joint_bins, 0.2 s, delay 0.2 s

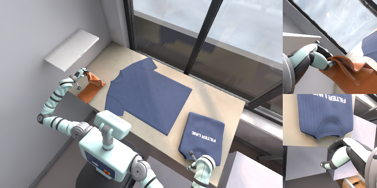R joints -57 80 94 115 158 -141 104, 272 -502 131, -50 34 -80, 55 -59 -59, 43, tips 13 12 104, 18 67 105, 3 67 105. L joints -31 78 72 117 89 -43 31, 499 497 211, 63 0 -77, -77 -1 -63, 0, tips 14 -33 103, 19 -46 105, 7 -46 104. Torso joints 89. Base. Camera 140 -255 1151, 38 25 -89, 50 -87 -3

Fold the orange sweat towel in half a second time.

128 128 128 128 128 128 128 133 128 128 128 128 128 128 128 128 128 130 137 122 121 122 131 134 0 128 128 128 128 128 128 128 128 128 128 128 128 128
